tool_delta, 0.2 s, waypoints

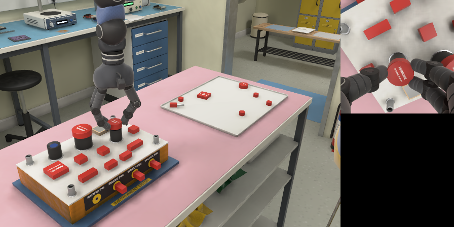R -159 475 872, -3 100 -1, -94 -3 -34, 31, tips 0 -25 176, 15 29 178, -15 29 178. Base. Camera 616, 0 46 89, 100 0 0

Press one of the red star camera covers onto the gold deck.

R500500503501500500485t500522491i500481494m500480494 B500500500
